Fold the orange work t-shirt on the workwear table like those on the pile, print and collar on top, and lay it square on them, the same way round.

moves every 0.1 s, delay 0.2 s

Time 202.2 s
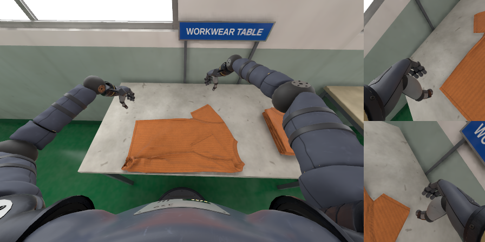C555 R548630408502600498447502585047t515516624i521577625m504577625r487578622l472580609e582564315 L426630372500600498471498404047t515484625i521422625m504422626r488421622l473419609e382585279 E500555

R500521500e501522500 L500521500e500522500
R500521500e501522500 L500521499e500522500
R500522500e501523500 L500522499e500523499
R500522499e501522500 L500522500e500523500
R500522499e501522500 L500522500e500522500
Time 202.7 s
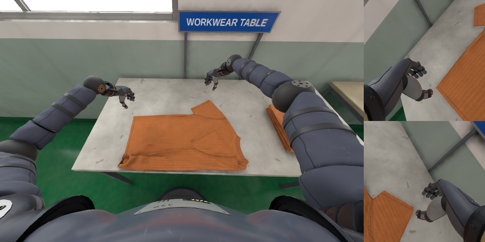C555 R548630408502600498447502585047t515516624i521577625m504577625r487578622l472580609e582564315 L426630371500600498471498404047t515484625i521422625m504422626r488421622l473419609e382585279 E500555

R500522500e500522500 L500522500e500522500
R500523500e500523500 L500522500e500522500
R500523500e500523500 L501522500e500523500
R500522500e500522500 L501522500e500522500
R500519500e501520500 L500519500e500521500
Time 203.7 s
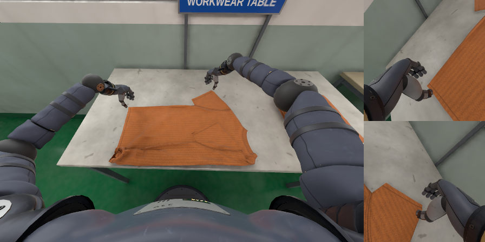C555 R548628408502600498447502585047t515516624i521577625m504577625r487578622l472580609e583564314 L426628371500600498471498404047t515484625i521422625m504422626r488421622l473419609e382585279 E500555

L500501500
hold
L500501500
R500503500 L500503500500499500500
R500507500 L500507501500498500500
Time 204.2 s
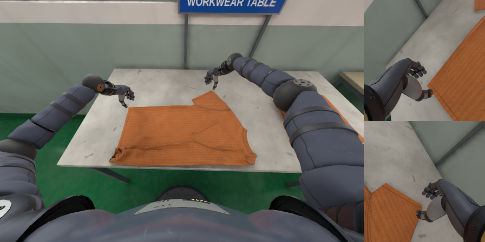C555 R548628408502600498447502585047t515516624i521577625m504577625r487578622l472580609e583564315 L426628371500600498471498404047t515484625i521422625m504422626r488421622l473419609e382585279 E500555

R500510500 L500510501500497500500
R501511501 L500511501500496500500
R501512501500500501500 L500512501500496500500
R500513501 L499512502500496500500
R500514501 L499513502500496500500
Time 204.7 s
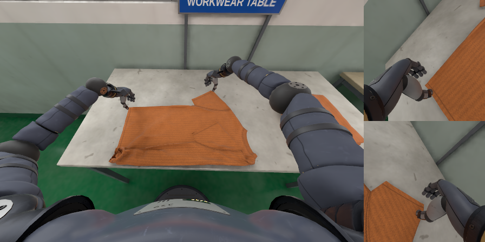C555 R548632408501600498447502585047t515516624i521577625m504577625r487578622l472580609e581566315 L426632372500600498476498403047t515484625i521422625m504422626r488421622l473419609e383587279 E500555

R500513501 L500514502501496500500
R500513501 L500514501501496500500
R500513501 L499513501500496501500
R500512501501500500500 L499512501500497501500
R500511501 L500511501500497500500
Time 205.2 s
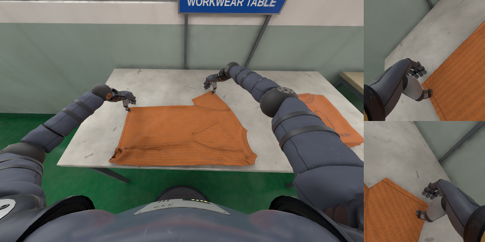C555 R548640409501600498447502585047t515516624i521577625m504577625r487578622l472580609e576571315 L426640373500600498483498401047t515484625i521422625m504422626r488421622l473419609e385590278 E500555

R500509501 L500510501500497500500
R500507500 L500508501500497500500
R501505500 L500504501
hold
Lt500499500
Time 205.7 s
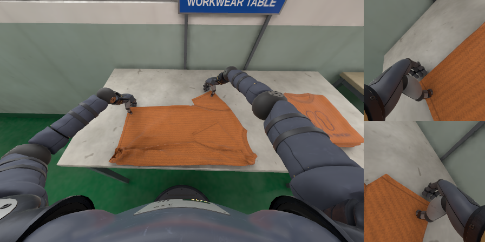C555 R548645409501600499447501585047t515516624i521577625m504577625r487578622l472580609e571575315 L426645374500600498489498401048t515485625i521422625m504422625r488421622l473419609e387593279 E500555

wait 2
R500501500 L500501500
R500502500
Rt499501500
Lt500499500
hold
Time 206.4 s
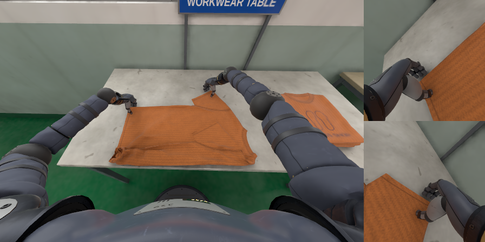C555 R548645410501600499447501585047t515516624i521577625m504577625r487578622l472580609e570575316 L426645374500600498489498401048t515485625i521422625m504422625r488421622l473419609e387593279 E500555

L500501500
hold
Lt500499500
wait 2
R501501499t500505500i500495500m500495500r500495500l500496500 L500501499t500494500i500505500m500505500r500505500l500505500
R501501498 L500501498t500495500
R502501498t500505500i500495500m500495500r500495500l500496500 L500501497t500495500i500505500m500505500r499505500l500505500
R502502498t500505500i500495500m500495500r500495500l500496500 L500501498t500495500i500505500m500505500r499505500l500505500
R502502498i500495500m500495500r500495500l500496500 L499501498t500495500i500504500m500505500r500505500l500505500
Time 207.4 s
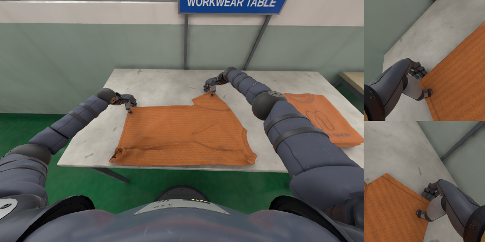C555 R548645409501600499447502585041t515518625i521574625m504574625r487575622l472577609e572575315 L426645373500600498489498401041t515482625i521426625m504426625r488425622l473423609e386593279 E500555

R501502498t500505500i500495500m500495500r500495500l500496500 L499501498t500495500i500504500m500505500r500505500l500505500
R501502498t500505500i500495500m500495500r500495500l500495500 L500502498t500495500i500505500m500505500r500505500l500505500
R502502498t500505500i500495500m500495500r500495500l500495500 L500502498t500494500m500505500r500505500l500505500
R502502498t500505500i500495500m500495500r500495500l500495500 L500502498t500494500i500505500m500505500r500505500l500505500
R501502498t500505500i500495500m500495500r500495500l500494500 L500502498t500494500i500505500m500505500r500506500l500505500
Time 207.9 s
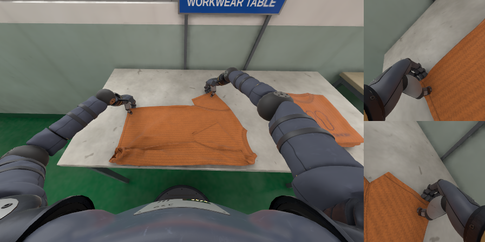C555 R549645408501600499447501585028t515524625i521566625m504566625r487567622l472571609e576575315 L425645372500600498489498401029t515476625i521432625m504433625r487433622l472431609e385593278 E500555

R501502498t500506500i500495500m500495500r500495500l500494500 L499502498t500493500i500505500m500506500r500506500l500505500
R502502498t500506500i500494500m500495500r500495500l500494500 L499502498t501493499i500505500m500506500r500506500l500505500
R502502498t500506500i500494500m500495500r500495500l500494500 L499502498t501492499i500505500m500506500r500506500l500506500
Rt500507500i500494500m500495500r500495500l501494500 L499502498t500492499i500505500m500506500r500506500l500506500
R501502499t500507500i500494500m500495500r500495500l501494500 L500502498i500506500m500506500r500506500l500506500
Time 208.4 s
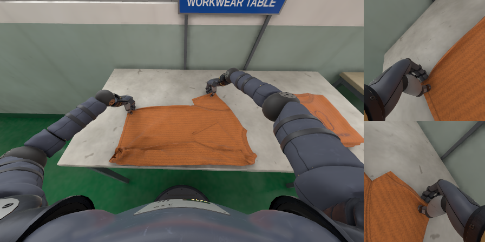C555 R550645407501600499447501585014t515530625i521559626m504559625r487559622l472562609e579574314 L425645370500600498489498401014t515470625i521440625m504441626r487441622l472439609e385593277 E500555

R501502498t500508499i500494499m500495500r500495500l500494500 L500502498t500494500i500506500m500506500r500506500l501506500
R501503499t500509499i500493498m500494500r500495500l500494500 Lt500494499i500507499m500507499r500506500l501506500
Rt500510499m500494499r500494500l500495500 Lt500493499i500508498l501505500
Rt500508498i500497499m500498499 Lt500492499i500507498
Rt500515495i499492498m501496498 Lt501492498i500504499
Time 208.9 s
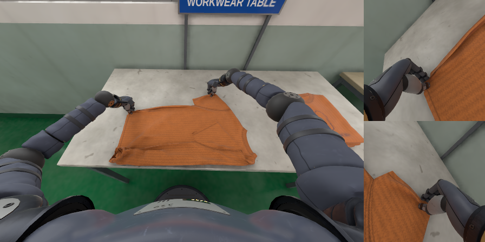C555 R551645406501600499447501585001t516536626i521552626m504552626r487552622l472552610e582574313 L425645369500600498489498401001t515464625i521446626m504449627r487451622l472448610e384593275 E500555

Rt501522492i499488496m501494497 Lt502485495i499507497m500506497
Rt501523491i499487495 Lt502479492i498511496m500508496
Lt502478492
Lm501508496
Rt501522492 Li500512495
